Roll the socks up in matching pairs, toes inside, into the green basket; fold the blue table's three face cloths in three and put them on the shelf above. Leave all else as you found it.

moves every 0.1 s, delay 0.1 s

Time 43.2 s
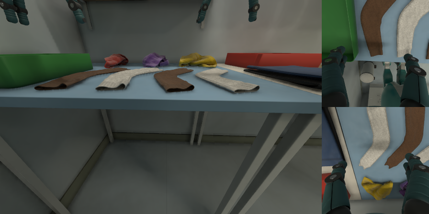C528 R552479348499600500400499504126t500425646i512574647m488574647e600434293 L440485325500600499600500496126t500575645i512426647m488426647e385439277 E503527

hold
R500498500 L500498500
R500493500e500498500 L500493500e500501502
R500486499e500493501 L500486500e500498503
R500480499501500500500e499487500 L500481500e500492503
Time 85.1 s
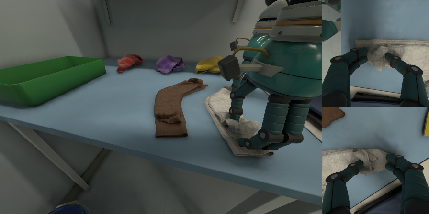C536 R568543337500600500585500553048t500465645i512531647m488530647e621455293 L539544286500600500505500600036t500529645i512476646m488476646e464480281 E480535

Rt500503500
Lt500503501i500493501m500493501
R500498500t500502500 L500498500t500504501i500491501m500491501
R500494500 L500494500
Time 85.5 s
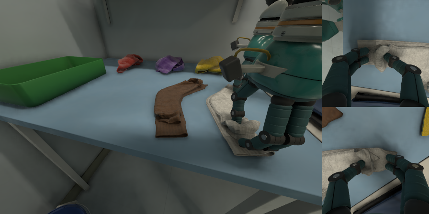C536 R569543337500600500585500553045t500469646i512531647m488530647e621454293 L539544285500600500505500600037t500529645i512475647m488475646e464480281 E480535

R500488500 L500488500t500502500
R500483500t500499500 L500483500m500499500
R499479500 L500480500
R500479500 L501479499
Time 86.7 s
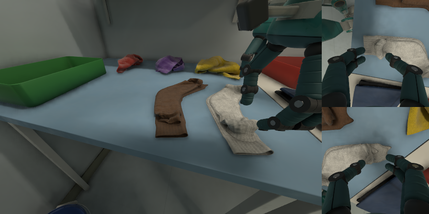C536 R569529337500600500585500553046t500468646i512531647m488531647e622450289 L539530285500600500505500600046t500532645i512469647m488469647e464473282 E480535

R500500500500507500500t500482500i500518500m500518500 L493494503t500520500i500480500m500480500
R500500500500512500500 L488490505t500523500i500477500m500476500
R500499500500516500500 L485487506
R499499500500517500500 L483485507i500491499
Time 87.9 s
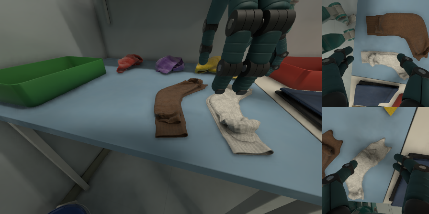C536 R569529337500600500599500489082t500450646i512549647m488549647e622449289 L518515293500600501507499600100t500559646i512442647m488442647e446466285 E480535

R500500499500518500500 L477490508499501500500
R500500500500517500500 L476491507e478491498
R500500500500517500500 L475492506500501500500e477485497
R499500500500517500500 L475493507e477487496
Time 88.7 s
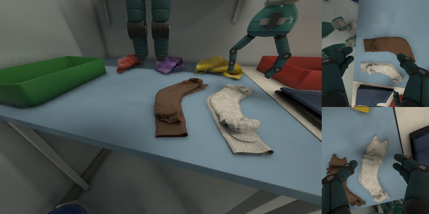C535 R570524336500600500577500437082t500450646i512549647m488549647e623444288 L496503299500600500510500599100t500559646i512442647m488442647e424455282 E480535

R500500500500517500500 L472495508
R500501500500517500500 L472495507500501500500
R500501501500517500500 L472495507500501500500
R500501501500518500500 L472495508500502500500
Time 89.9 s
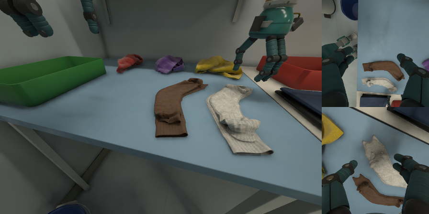C535 R570525336500600500509500400082t500450646i512549647m488549647e623445288 L458498310500600500517500598100t500559646i512442647m488442647e398454268 E480535

R500501500500517500500 L470499508500501500500
R501501500500517500500 L470500508500502500500
R501501500500518500500 L471500507
R500502500500518500500 L472500507500502501500
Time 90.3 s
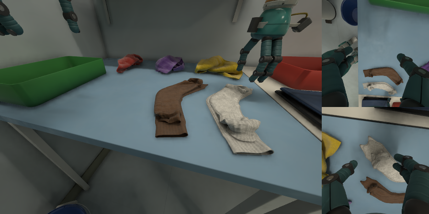C535 R570526336500600500482500402082t500450646i512549647m488549647e623445288 L446498313500600500519500598100t500559646i512442647m488442647e392454263 E480535

R500502500500517500500 L474500507500502501500
R500502500499517501500 L475500507500502500500
R500501500499518501500 L475500507500502500500
R500502500500518500500 L475500507500502500500
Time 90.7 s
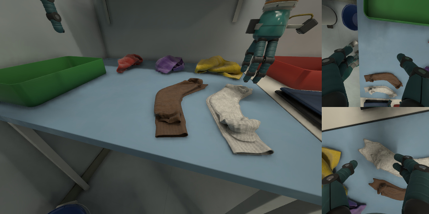C535 R570527336499600499460499408082t500450646i512549647m488549647e623445288 L436498316500600499522500597100t500559646i512442647m488442647e389454260 E480535

R500502500500517500500 L474500507
R500503500500517500500 L474500507501502500500
R500503501499517501500 L474500507
R500504500499517501500 L473500507500501501500
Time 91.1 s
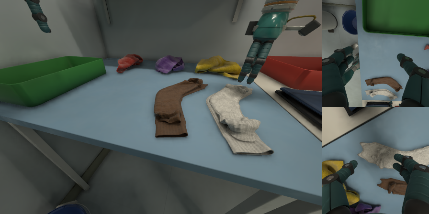C535 R570528336499600499435498424082t500450646i512549647m488549647e623446289 L423498320500600500525500597100t500559646i512442647m488442647e385454257 E480535

R500506500499517501500 L472500507500501501500
R500508500499516501500e498498502 L472500507500501500500
R501509500499514501500e498498502 L473500507
R500510500499510501500e499501502 L481500505
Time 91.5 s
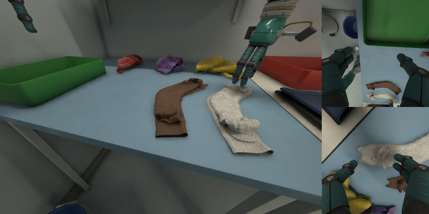C535 R570531336497600498419496442082t500450646i512549647m488549647e622446289 L411498323500600500526500596100t500559646i512442647m488442647e384454255 E480535

R500513499499505501500e500505502 L489500503
R500508500500502501500
R501503500
hold
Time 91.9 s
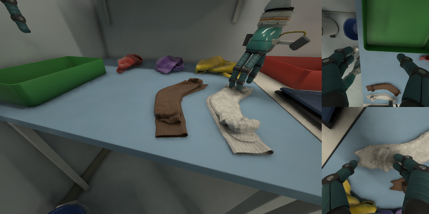C535 R571534336496600497416495446082t500450646i512549647m488549647e622447290 L408498324500600500526500596100t500559646i512442647m488442647e384454254 E480535

hold
R500501500
R500504500
R500507499
R500508499
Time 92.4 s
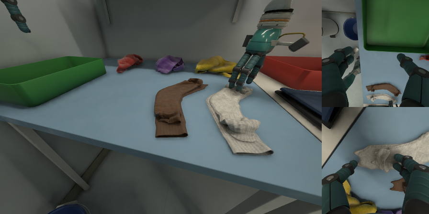C535 R571536336496600497416495446082t500450646i512549647m488549647e622447290 L408498324500600500526500596100t500559646i512442647m488442647e384454254 E480535

R501508499
R501508500
R500506500
R500504500
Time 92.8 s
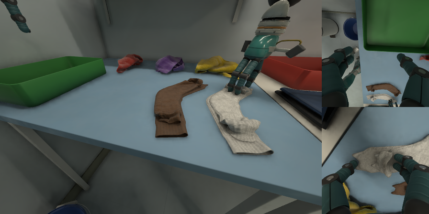C535 R571539336496600497416495446082t500450646i512549647m488549647e622449291 L408498324500600500526500596100t500559646i512442647m488442647e384454254 E480535

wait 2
R499503499t500505500i500496500m500496500 L500500501
R498503498499500501500i500495500m500495500
R497503497i500495500m500495500
R497503497t500505500i500495500m500495500
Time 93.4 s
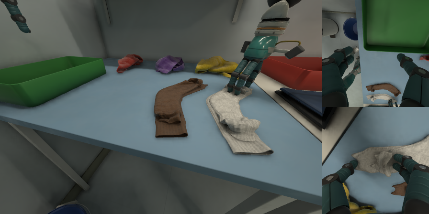C536 R569543337496600498416495445079t500451645i512547647m488547647e621453292 L406503323500600500525500597100t500559646i512442647m488442647e383458254 E480535

R496503497i500495500m500495500
R496503497i500495500m500495500
R497503497499500501500t500505500i500495500m500495500
R497502498t500505500i500495500m500495500
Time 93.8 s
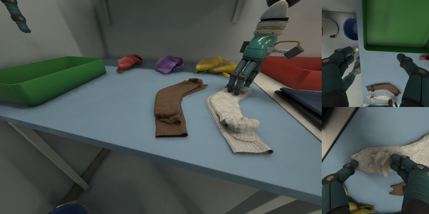C536 R568543336496600497416495446072t500452645i512542646m488541646e621453293 L406502323500600500525500597100t500559646i512442647m488442647e383458254 E480535

R497503498499500501500t500505500i500495500m500495500
R497503497t500506500i500495500m500495500
R497503497499500501500i500495500m500495500
R497503497t500506500i500495500m500495500
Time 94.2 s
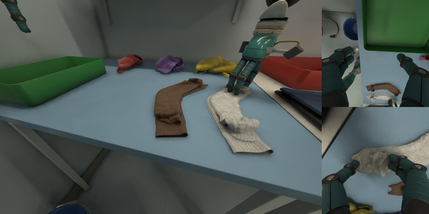C536 R566543335495600497416494446063t500456645i512536646m488536646e621454293 L406502323500600500525500597100t500559646i512442647m488442647e383458254 E480535

R497503497t500506500i500495500m500495500
R496503497499499502500i500495500m500495500
Rt500505500i500495500m500495500
R497503497498500501500t500505500i500495500m500496500
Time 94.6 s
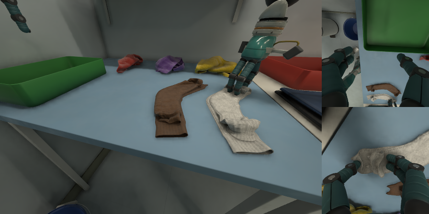C536 R565543334494600497417493445055t500458645i512531646m488530646e621454293 L407502323500600500525500597100t500559646i512442647m488442647e383458254 E480535

R496503497i500495500m500496500
R496503497t500505500i500495500m500496500
R496503497i500496500m500496500
R497503497499500502500t500505500i500496500m500496500
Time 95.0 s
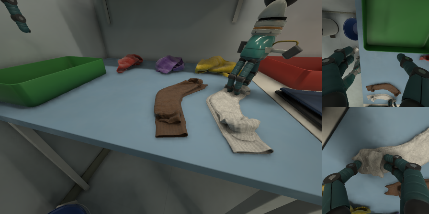C536 R564543334494600496416493445048t500460645i512526646m488526646e620454293 L406502323500600500525500597100t500559646i512442647m488442647e383458254 E480535

R497503497i500496500m500496500
R497503497t500505501i500496501m500496501
R497503497i500496501m500496501
R496503497t500505500i500495500m500496500
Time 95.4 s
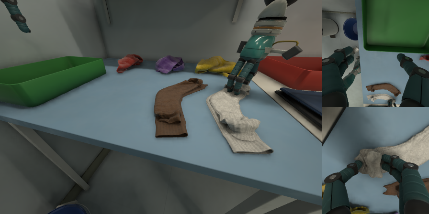C536 R563543333493600496417492445042t500462645i512521646m488521646e620454293 L406502323500600500525500597100t500559646i512442647m488442647e383458254 E480535

R496503497498500502500t500505500i500494500m500495500
R497503498t500505500i500494500m500495500
R497502498t500505500i500495500m500495500
R497502497t500505500i500494500m500495500
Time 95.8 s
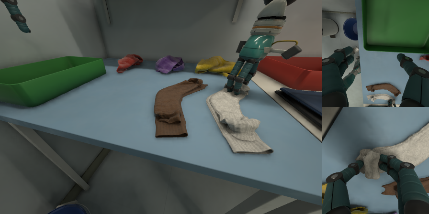C536 R562543332492600495417491446032t500466645i512514647m488515647e620454294 L406502323500600500525500597100t500559646i512442647m488442647e383458254 E480535

Rt500505500i500494500m500495500
Rt500505500i500494500m500495500
Rt500505500i500494500m500495500 L500500500
Rt500505500i500494500m500495500
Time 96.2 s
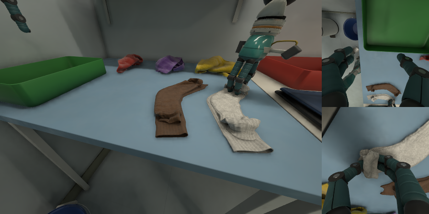C535 R563538331492600495416490446020t500471645i512508647m488509647e621450292 L408498324500600500526500596100t500559646i512442647m488442647e384454255 E480535

Rt500505500i500494500m500495500
Rt500505500i500495500m500495500
Rt500505500m500495500
Rt500505500m500496500
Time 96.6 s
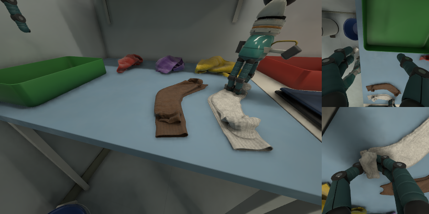C536 R561543332491599494417490446008t500477645i512502647m488503647e620454294 L406502323500600500525500597100t500559646i512442647m488442647e383458254 E480535

Rt500505500
Rt500506500
hold
R500501500i500498499
R500496499t500507498i500495498m500494498
R499489499t500511496i500491496m500490496
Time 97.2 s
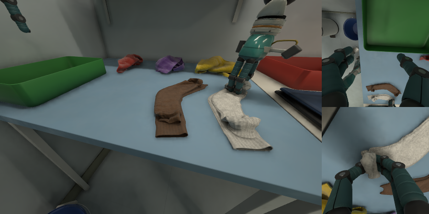C536 R561542332492599494417490446005t500480646i512502647m488502648e620454293 L406503323500600500525500597100t500559646i512442647m488442647e383458254 E480535

R497479499t500516494i500488494m500487494
R496473498t500515494
R495472497m500489494
R494473496
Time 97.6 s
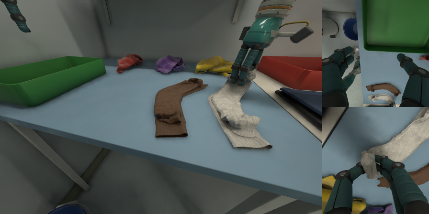C535 R561527330491599495416490446002t500481646i512501647m488501647e622446290 L408498324500600500526500596100t500559646i512442647m488442647e384454255 E480535

R493473496500499500500
R492474495500499499500
R491475494501499499500
R490475493501499499500
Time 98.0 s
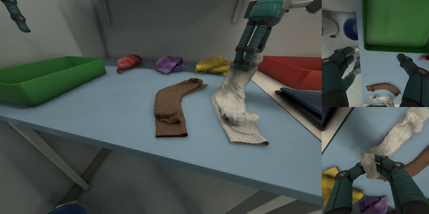C535 R558517328492600495417491446002t500481646i512501647m488501647e622444289 L408498324500600500526500597100t500559646i512442647m488442647e384454255 E480535

R490477493500498499500
R491482495500498499500
R493487496
R495492497
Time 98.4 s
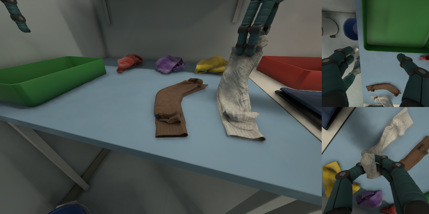C535 R554508325494600496418493443002t500481646i512501647m488501647e621442289 L408498324500600500526500596100t500559646i512442647m488442647e384454255 E480535

R498496498
R499499500
hold
hold
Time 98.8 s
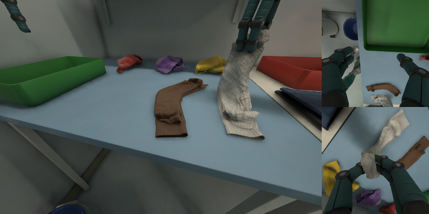C535 R553506325494600496418493443002t500481646i512501647m488501647e621442290 L408498324500600500526500596100t500559646i512442647m488442647e384454255 E480535

hold
hold
R499494497500499499500
R498487495
R497479492501498499500
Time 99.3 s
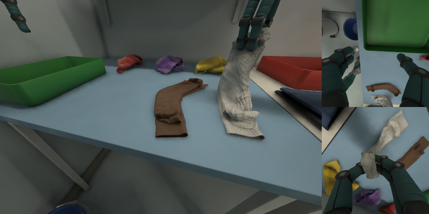C535 R553505324495600496418493443002t500481646i512501647m488501647e621442290 L408498324500600500526500596100t500559646i512442647m488442647e384454254 E480535

R497473489
R496470489501497499500
R496469490501497499500
R496469492500497499500
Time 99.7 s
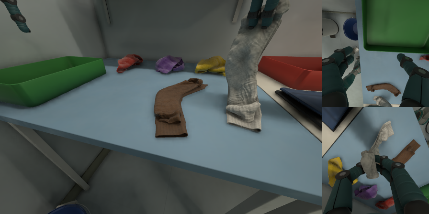C536 R550496320496600497421495439002t500481646i512501647m488501647e620444290 L406502323500600500525500597100t500559646i512442647m488442647e383458254 E480535

R495468495500497499500
R494468498500496499500e493493507
R494468500501496499500e490493509
R491468502501497499500
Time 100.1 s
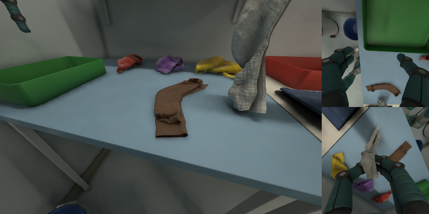C536 R548483318497600498424497435002t500481646i512501647m488501647e617442292 L406502323500600500525500597100t500559646i512442647m488442647e383458254 E480535

R488470503501497499500
R485472504501497498500
R481475505501496498500
R476481507500496499500
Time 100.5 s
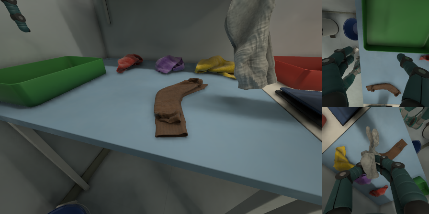C535 R543465319500600500427500431002t500481646i512500647m488501647e609435300 L408498324500600500526500596100t500559646i512442647m488442647e384454255 E480535

R472488508500496500500e473493519
R471495510500495500500e475489514
R470498513501495500500e476487511
R471499515501496500500e474489511
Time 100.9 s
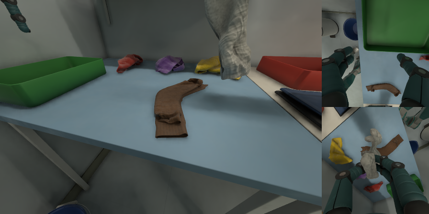C536 R529466325500600500433500426002t500481646i512500647m488501647e596436309 L406503323500600500525500597100t500559646i512442647m488442647e383458254 E480535

R471499516500496500500e473489510
R472499517500497500500e473490509
R472499518501497501500e474489507
R473500518501497501500e474492507
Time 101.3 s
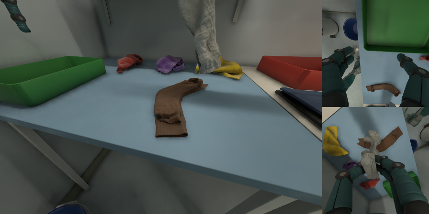C535 R520461330501600499435500424002t500481646i512500647m488501647e588428311 L408498324500600500526500596100t500559646i512442647m488442647e384454255 E480535

R473500519500497500500
R473500519500497500500
R473500519501497500500e471495505
R474500519501498500500e471491502
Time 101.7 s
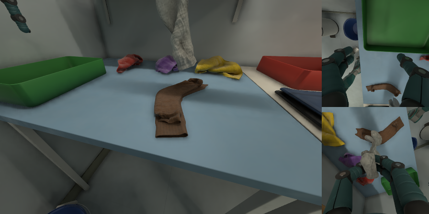C536 R505465340500600499440500420002t500481646i512500647m488501647e571429316 L406503323500600500525500597100t500559646i512442647m488442647e383458254 E480535

R474499519501498500500
R476500518500498501500
R479501516500498500500
R484500512
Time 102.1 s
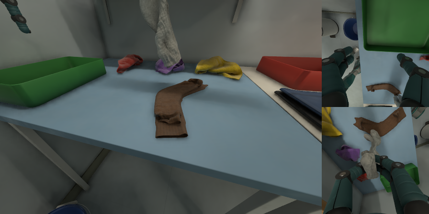C536 R495465347500600499442499418002t500481646i512500647m488501647e561429317 L406503323500600500525500597100t500559646i512442647m488442647e383459254 E480535

R488499508
R494500504
hold
hold
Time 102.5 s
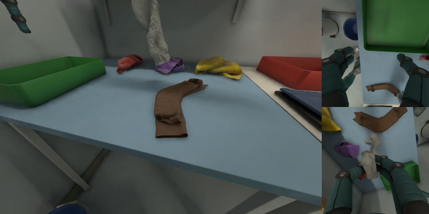C536 R491465350501600500443500418002t500481646i512500647m488501647e554429317 L407503323500600500525500597100t500559646i512442647m488442647e383459254 E480535

hold
hold
hold
hold
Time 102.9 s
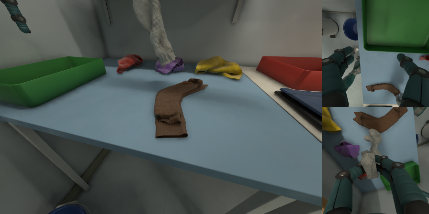C536 R491465350500600500443500418002t500481646i512500647m488501647e554429317 L406503323500600500525500597100t500559646i512442647m488442647e383458254 E480535

hold
hold
hold
hold
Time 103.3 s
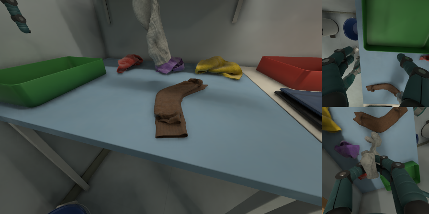C536 R491465350500600500443500418002t500481646i512500647m488501647e554429317 L406503323500600500525500597100t500559646i512442647m488442647e383458254 E480535

hold
hold
hold
hold
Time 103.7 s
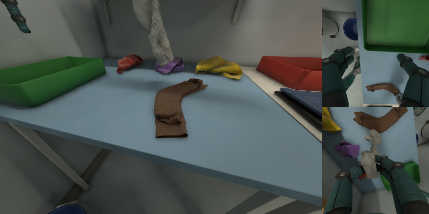C536 R491465350500600500443500418002t500481646i512500647m488501647e554429317 L406503323500600500525500597100t500559646i512442647m488442647e383458254 E480535

hold
hold
hold
hold
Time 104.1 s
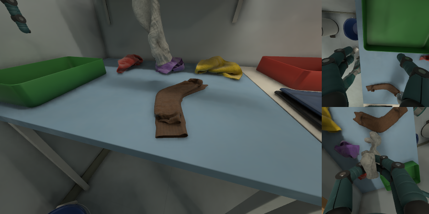C536 R491465350500600500443500418002t500481646i512500647m488501647e554429317 L406503323500600500525500597100t500559646i512442647m488442647e383458254 E480535

hold
hold
hold
hold
